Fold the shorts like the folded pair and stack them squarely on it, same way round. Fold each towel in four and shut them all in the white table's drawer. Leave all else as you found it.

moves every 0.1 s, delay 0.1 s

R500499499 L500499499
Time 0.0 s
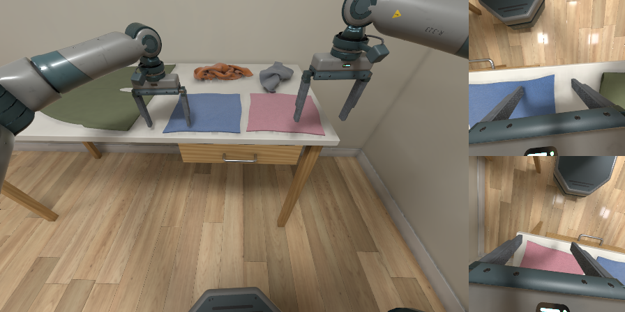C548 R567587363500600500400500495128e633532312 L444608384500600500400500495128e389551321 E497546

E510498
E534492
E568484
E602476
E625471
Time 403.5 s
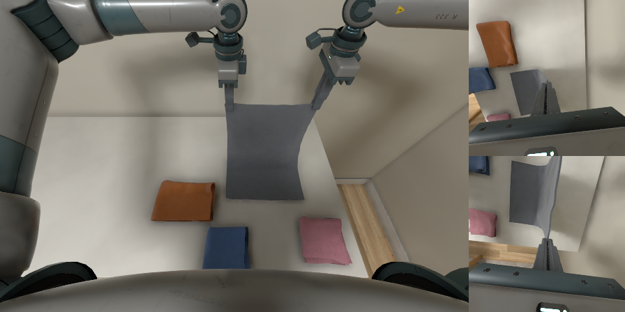C556 R567607366500600506500494600003e633527310 L499609367499600506500494600003e419538336 E500555

R500536536504500500500 L499536537504500499500
R500537530504500500500 L499538532504500499500
R499537521505500500500 L499538523505500499500e507524504
R499534504 L499534505e502519502
R499528487505500499500 L499528487504500500500e496514500
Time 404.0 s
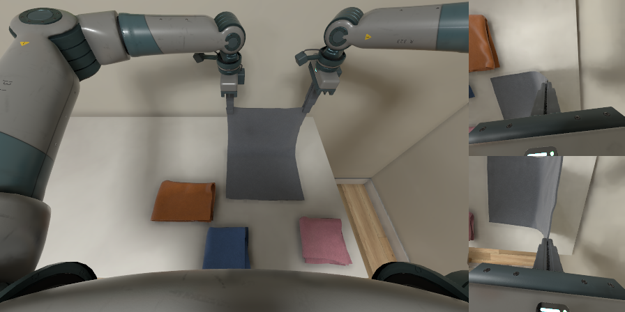C556 R567623377500599510500490599003e629535315 L499625378500599511500489599003e422548337 E500555

R499518468504500500500 L499518468504500500500e489508498
R498509455504500500500 L499509455504500500500e487501497
R498504448503500500500e520500482 L498504448504500500500
R498504446503500500500e519500482 L498504446503500500500
R498507447503500500500e516500484 L498507447502500500500
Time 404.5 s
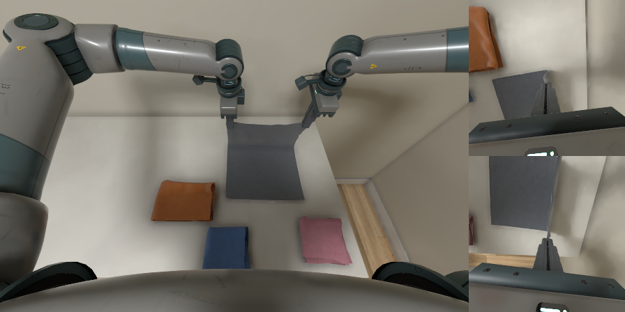C556 R567628362500599516500484599003e637536309 L499630363500599517500483599003e417548336 E500555

R498510449503500500500e516505485 L498511449502500500500
R498514451503500500500e513509488 L498515451502500500500
R499517452503500500500 L498517452503500500500
R499521455503500500500 L499521455503500500500
R499524459503501500500 L499524459503500500500
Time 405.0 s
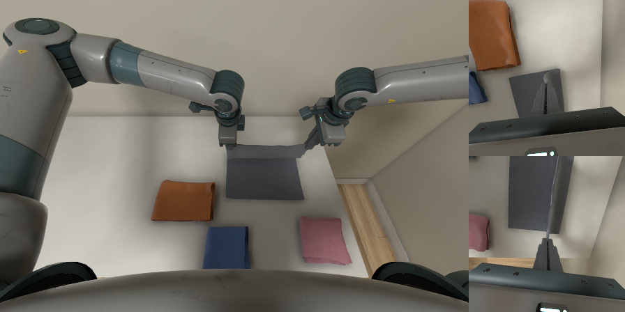C556 R567634342500598521500479598003e643539303 L499636343500598521501479598003e417551336 E500555

R498529463 L499529463503500500500
R498533466503501499500 L499534466503500500500
R498539469503500499500e500529505 L498539468503500500500
R498540472503500500500e499532504 L498540472503500500500
R498530480e500524502 L499530480
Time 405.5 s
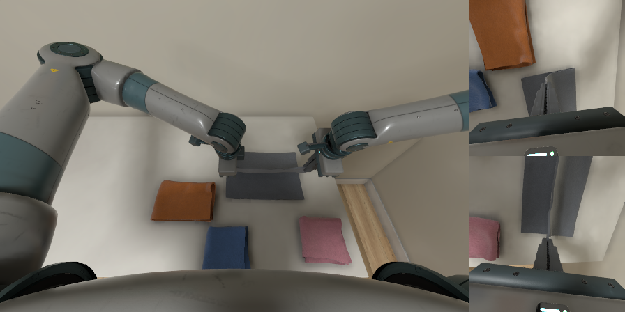C556 R567648329501597525501475597003e644551304 L499651329500597525501475597003e421563337 E500555

R499516488e499513501
R499505495501500500500e499505501
R499499499
hold
L499499499501500500500
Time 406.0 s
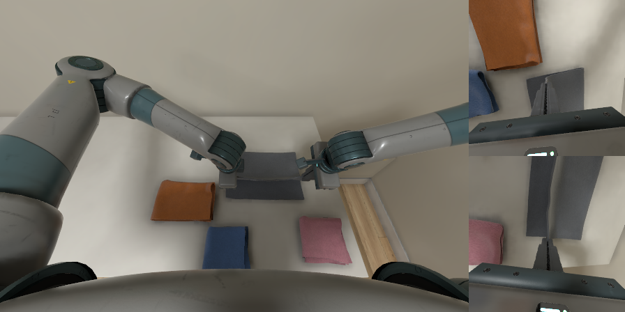C556 R567652326500597526501474597003e644554304 L499655327500597525501475597003e422567337 E500555

hold
hold
hold
hold
R499507495502500500500 L499506496502500499500
R500515490503500500500e502523496 L499513493503500499500
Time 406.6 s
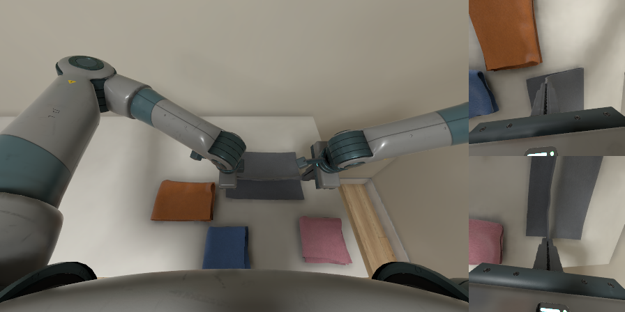C556 R567652326500597526501474597003e644554304 L499655327500597526501474597003e423567337 E500555

R500522486504500500500e503533494 L500518490504500499500
R500523485504500500500e503535493 L500519490504501500500
R500523485505500500500 L501520489504500500500
R500523485505500500500 L500520489505500500500
R500523485505500500500e501532491 L500520489505500500500
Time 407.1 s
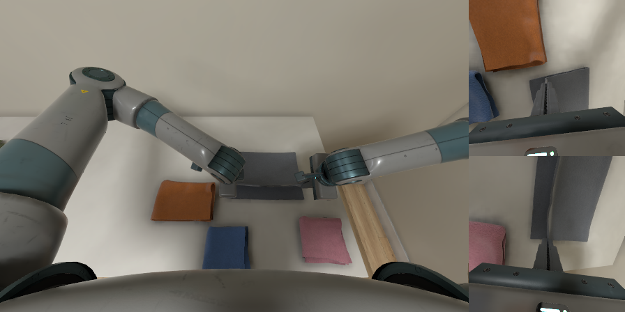C556 R567661321500595531501469595003e645567302 L499662323500595530501470595003e426575337 E500555

R500522486504500500500e502533488 L499519489
R499516489e502525490 L500513492503500499500
Re501514494
hold
hold
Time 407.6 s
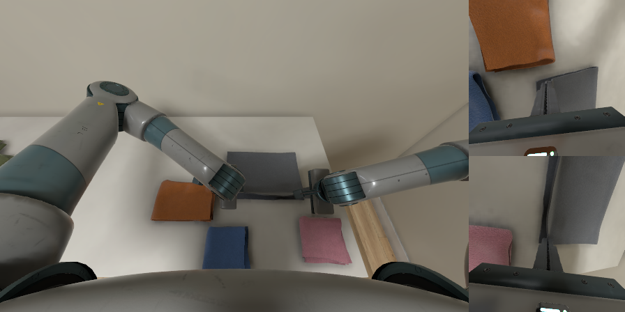C556 R567669317500594534501466594003e646577299 L500669320501594535501465594003e428581336 E500555

hold
hold
hold
hold
R499497495497500499537 L499497495497500501537
R499495491494500500500 L499495491493500501500
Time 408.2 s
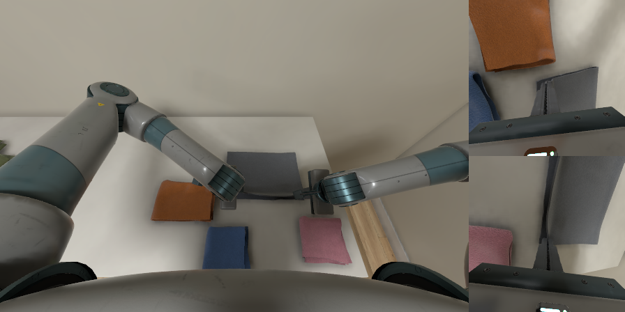C556 R567669317500594534501466594006e646576299 L499669320501594534501466594018e428581336 E500555

R499494488491499500500 L499494487491500500500
R499494486490500500500 L499494486490500500500
R500494487490500500500 L499494486490500500500
R499493488490500500500 L499493487490500500500
R500491490489500500500 L499491489490500500500
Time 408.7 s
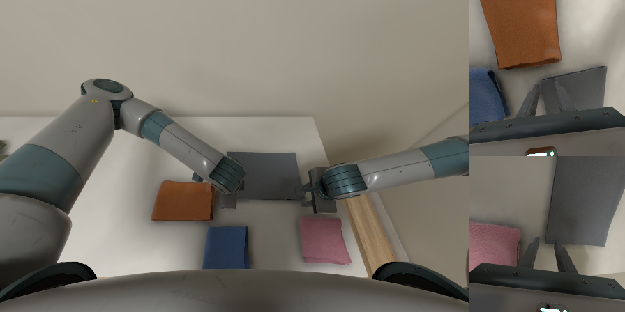C556 R567667312500598521501479598040e647572299 L499666315500598521501479598040e426579336 E500555

R499489491489500500500 L499490490490500500500
R499487492489500500500 L499488492489500500500
R499486493490500500500 L499486492489500500500
R499484495490500500500 L499484494489500501500
R499484496490500500500 L500483495490500500500
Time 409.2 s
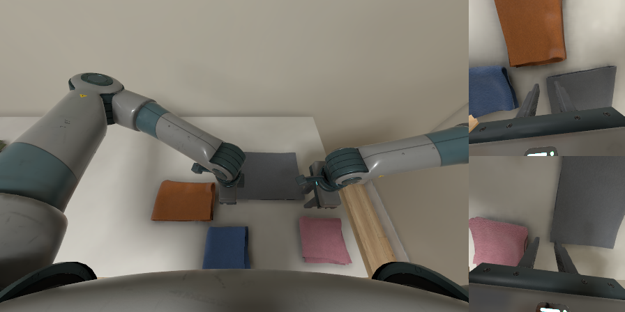C556 R567662309500600506501494600040e647566300 L499662312500600506501494600040e422575336 E500555

R499487498e497485505 L499488497
L499493498
hold
hold
hold
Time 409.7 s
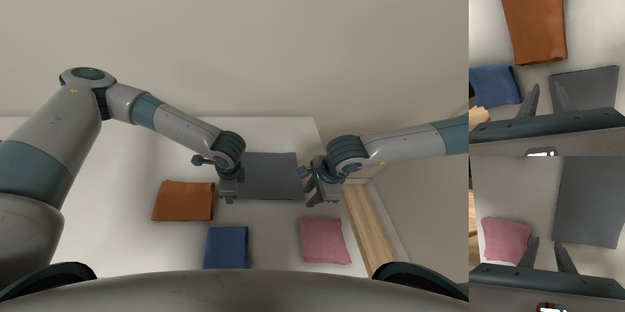C556 R567659309500600500501500600040e646562301 L499659311500600500501500600040e421572336 E500555

R496491510500507499530 L500498501500493500530e500499500
R492483522500514498500 L501497503500485499500
R487476532500521498500 L501497504499479498500
R485476535500523498500 L501497505499477498500
R482478536501523498500 L501497505499477498500
R480483536501523498500 L502497505500477498500
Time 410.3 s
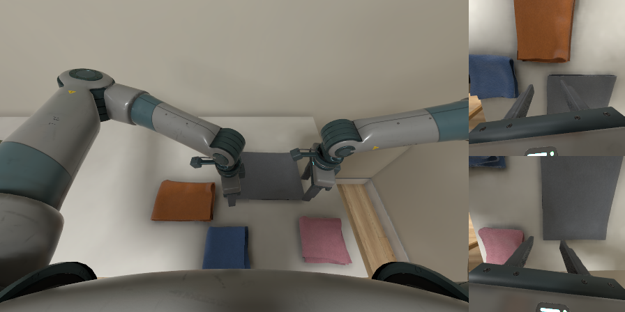C556 R564652319502600500523500597070e641558308 L500658313502600499479501598070e419574335 E500555

R479489536501523498500e472492527 L502498505500476498500
R476494537501523498500e471496527 L502498506500476498500
R474497537501523498500e467498528 L501499506500476498500
R472499535501523498500 L501499506500477497500
R471500533501524498500 L501500505500477497500
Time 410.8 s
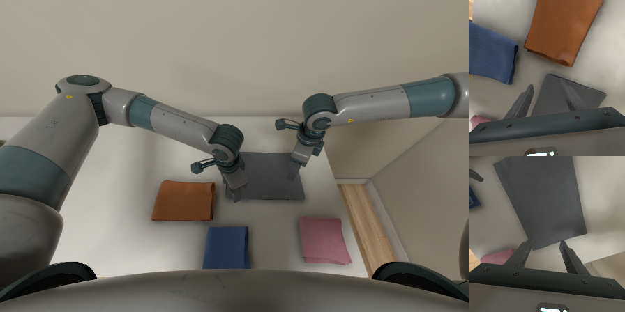C556 R555649334505600499553498584070e629556318 L501657315504600500447502585070e417577334 E500555

R470500532501523498500 L501501505500477497500
R468500532501523498500 L501502505500476498500
R467501531501523498500 L502504504500476498500e496509497
R466502529501523498500 L501505504500477498500
R465502526501523498500 L501505503500477498500
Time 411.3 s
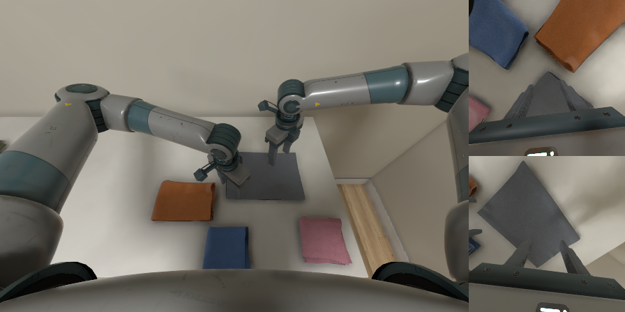C556 R542649348508600497578496562070e614558328 L502658318507600502422505563070e415581332 E500555

R463502523501523498500 L501505503499477498500
R460503520501524498500e455505519 L501505502499476498500
R458505516501524498500 L501505502500476498500
R458507511501523498500 L500506501500477498500
R458512506501523498500 L500506501500477498500
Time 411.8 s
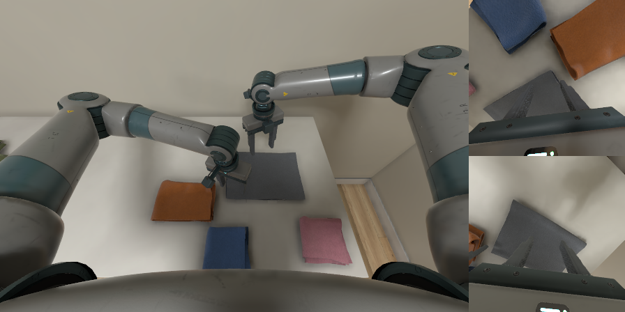C556 R527651356510599495594493532070e596560335 L503661319509600504406507533070e413587330 E500555

R460516503501523498500 L500506501500477498500
R461521501501521498500 L501506501500479498500
R463524500501518499500 L500506501500482498500
R464527499501512499500 L500506500500488498500
R467526499 L500505500
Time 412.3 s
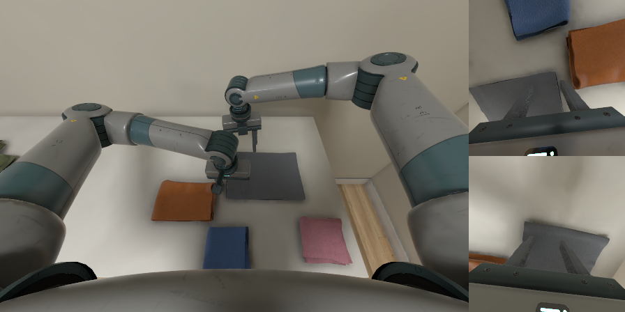C556 R510659358510599492599490503070e579568339 L503664320510599506401510504070e412592328 E500555

R476518498
R487509499
L501500499
hold
hold
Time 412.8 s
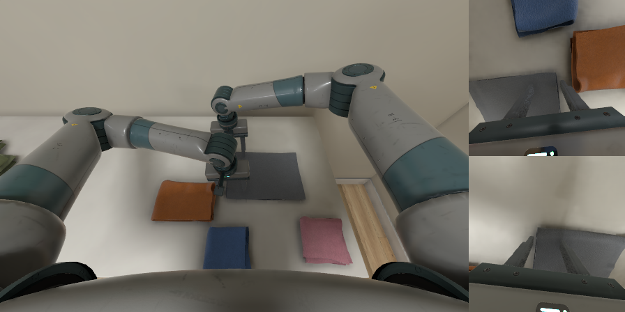C556 R503665358511599492599489500070e573571339 L503665320511599507401511501070e412593327 E500555

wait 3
R501499499 L501499499
hold
hold
R502504498 L501504499e503500500
R502509497 L502510499500500501500e503503500
R503514496 L502514499e504506499
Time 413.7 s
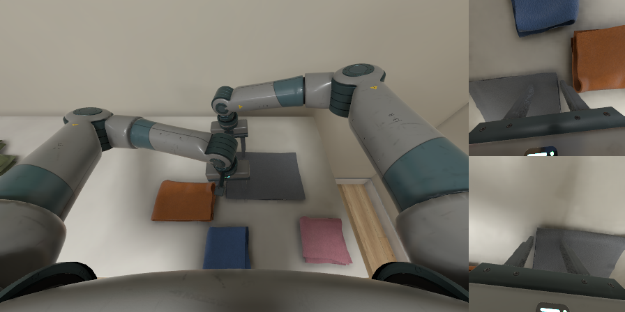C556 R503666358511599492599489500070e573572339 L503666320511599507401511501070e413594328 E500555

R502514496501500500500 L502515499e503508498
R502510497 L501510499
L501505499501499500500
L500501499
hold
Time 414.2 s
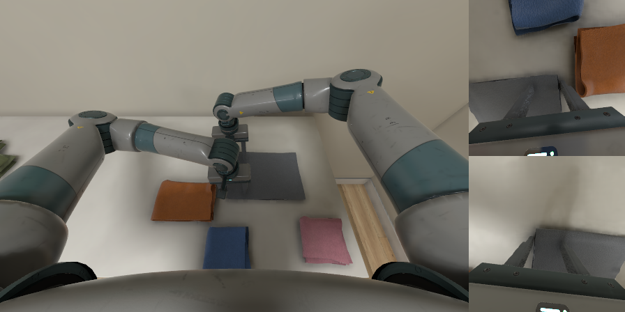C556 R504670357511599493599489500070e574574338 L504670320510599507401510500070e414596327 E500555

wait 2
R500500499 L500500499
R500501499
R500502499 L501501499
R501502499 L501502499
L501502499
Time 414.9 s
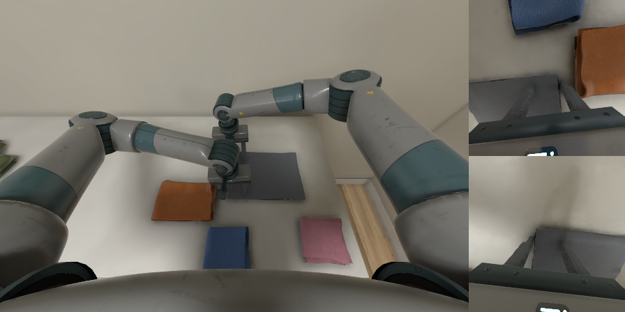C556 R504671357511599493599489500070e573575338 L504670320510599507401510500070e414596327 E500555

L500502499
L500502499
hold
hold
R501500499500500500490 L501501499500500500490
R505500499500500498490 L505501499500500498490
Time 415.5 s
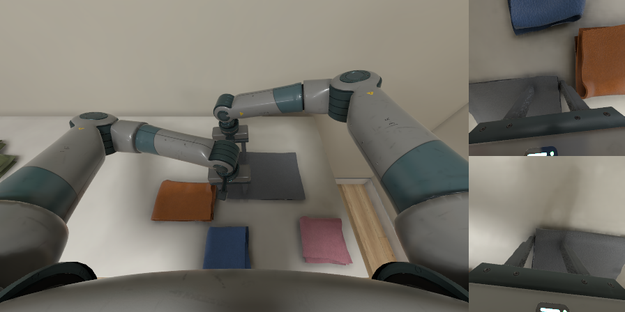C556 R504671357510599493599490500070e574575338 L504671320510599507400510500070e414596327 E500555

R509500499500500497490 L509500499500500496490
R509500499500500497490 L510500499
L507500499500500497497
L504500500500500499490
hold
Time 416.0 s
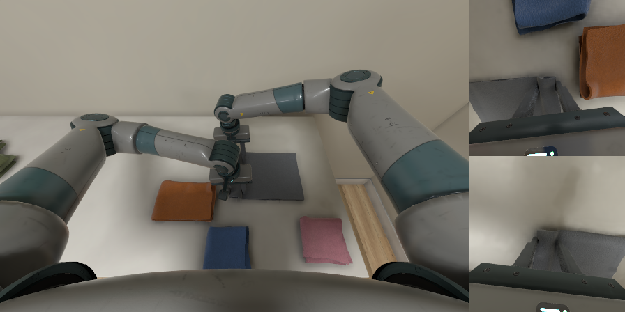C556 R506671357513599493599487500050e574575338 L506671320513599507401513500041e414597326 E500555

R501499499 L501500500500500500510
hold
hold
hold
hold
R503500499500500497490 L502500499500500497490
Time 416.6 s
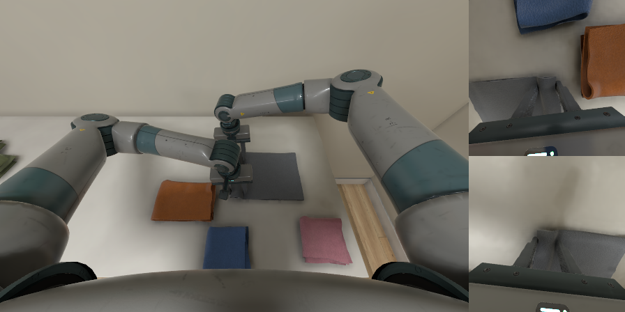C556 R506671357513599493599487500050e574575338 L506671320513599507401513500050e414597327 E500555

R507500499500500493490 L507500499500500493490
R509500499500500491490 L509500499500500491490
L507500499501500493490
R504499499
hold
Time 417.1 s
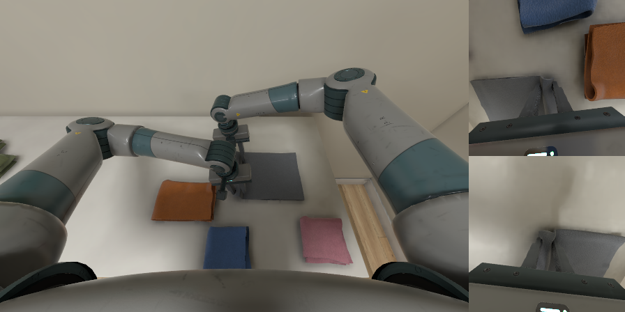C556 R509671357521597493598479500031e571574339 L509671320521598507402521500031e411599325 E500555

hold
hold
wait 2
R504500499500500497490 L505501499500500496490
R509501499500500491490 L510501499500500490490
R510501499500500488490 L511500499500500488490
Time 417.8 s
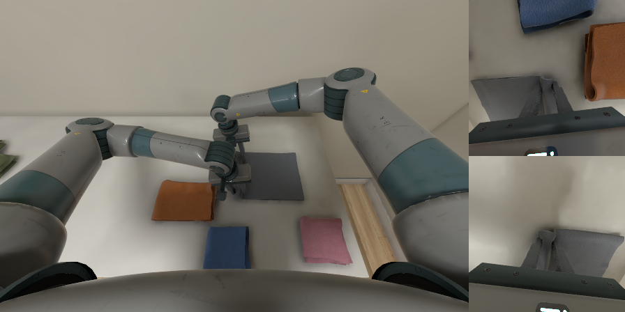C556 R509671357523597493597477500021e569574339 L509671320522597507403522500022e409600324 E500555

R507500499500500490490 L508499499500500490490
R504500499500500495490 L504499499500500495493
R503500500500500498493 L502499499500500498493
R503500500500500500494 L502499499500500499495
R502500500500500500495 L502500499500500500495
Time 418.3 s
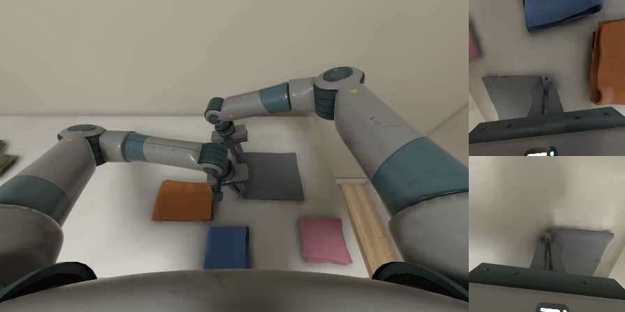C556 R511671357532594493595468500010e565573339 L511671320532594507405532500009e405602321 E500555

R502501499501500500495
R501501499501500500495
hold
hold
R508491499 L507491499
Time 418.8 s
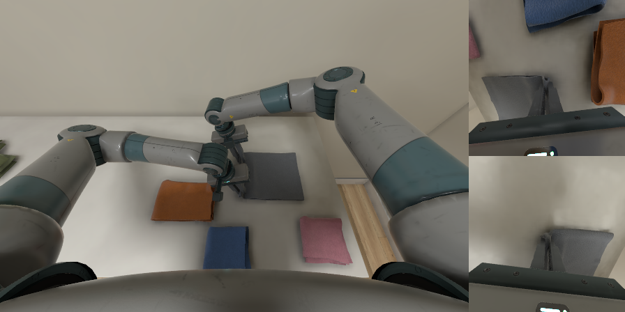C556 R511671357532594494595468500010e565573339 L511671320532595507405532500009e406602321 E500555

R514482499 L514482499
R521473500 L520475499
R523471499 L523473499
R525472499500500503500 L524473498500501503500
R525473499500500506500 L524474499500501506500
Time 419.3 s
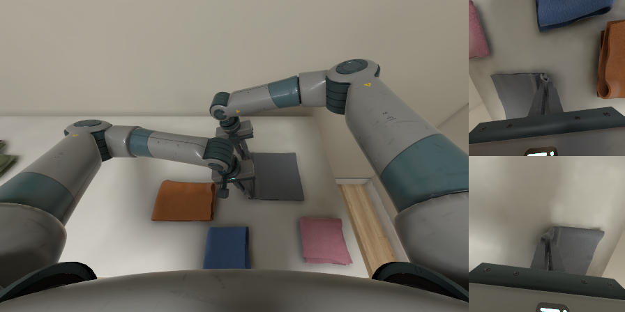C556 R517663357532595494595468500010e574567339 L517663320532595507405532500009e413599325 E500555

R526473499500501509500 L526474499500501509500
R528473500500501510500 L528474499500500510500e553475521
R529476499500501511500 L529476498501501510500
R530480499500501510500 L529480498501501511500
R530488499500501511500 L529488499501501510500
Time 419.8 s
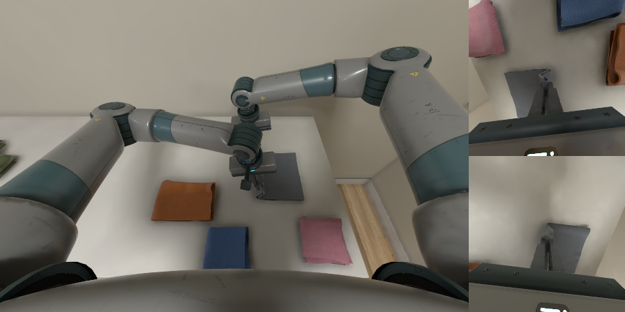C556 R528653357520598493598480499010e594561336 L528653320520598507402520501009e434590333 E500555

R530496499500501510500 L530496499500501510500
R531505499500501511500 L530505499500501510500
R531511499500501511500 L531511499500501510500
R531516499500501511500 L530515499501500510500
R531518499500501511500 L529517499501500510500
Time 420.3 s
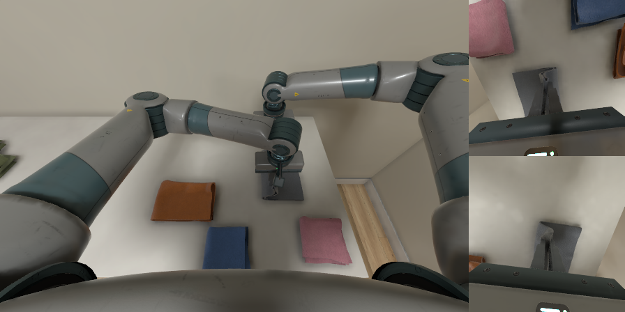C556 R541653357505600493600494497009e614563327 L540654320506600507400506503008e456587334 E500555

R529520499500501510500 L527519498501501510500
R527520499501501510500e534513476 L526520499500501510500
R525523499501501511500 L524522499500501510500
R522523499501501510500 L521522499501501510500e545502485
R515517499501501508500 L515516499
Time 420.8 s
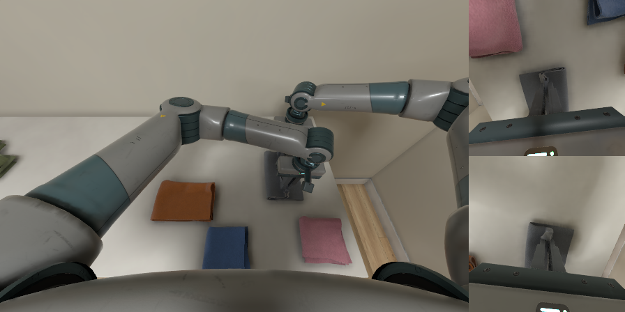C556 R553662357491599493600509496009e628569317 L551662321491599506400491503008e476589329 E500555

hold
R501502500
L498500499500500500500
hold
hold
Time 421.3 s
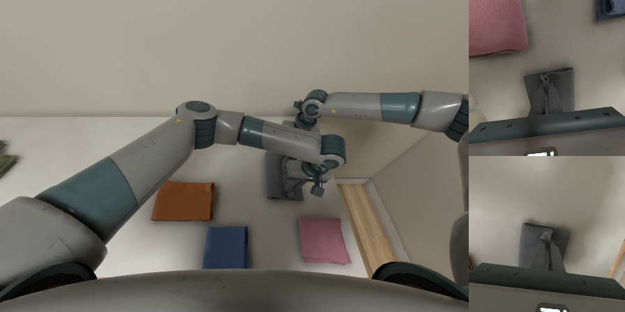C556 R556666357486599494599514495009e631571315 L554666321487599508401487504008e480589328 E500555

hold
R500499499500500500540 L499499499500500500540
R499499499500500500540 L499499499500500500540
R499499499500500500540 L499499499500500500540
R499499499500500500532 L499499499500500500532
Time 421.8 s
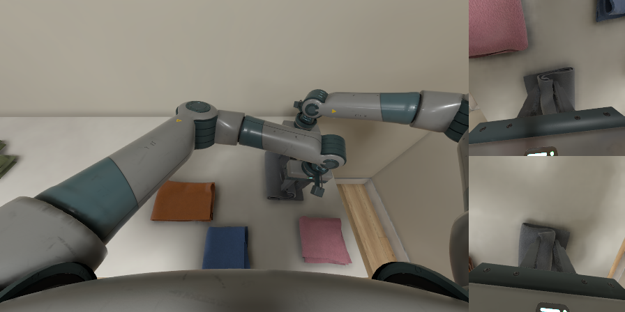C556 R556666357486599494599514495059e631571315 L554666321487599507401486504060e480589328 E500555

hold
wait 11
R498499499
hold
L498500499
hold
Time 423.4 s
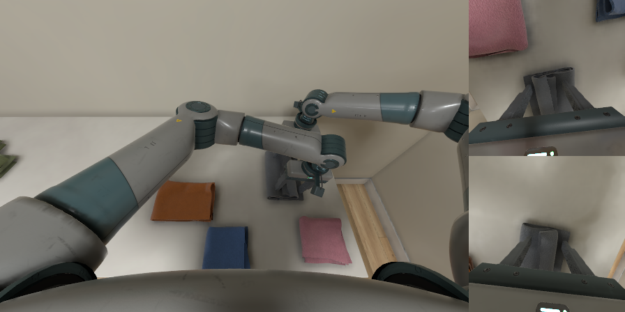C556 R556666357486599494599514495080e631571315 L554666321487599507401486504080e480589328 E500555

hold
R501499499500500497500 L502500499500500497500
R504500499500500494500 L504500499500500494500
R507499499500500492500 L507500499500500492500
R508498499500500491500 L507499499499500492500
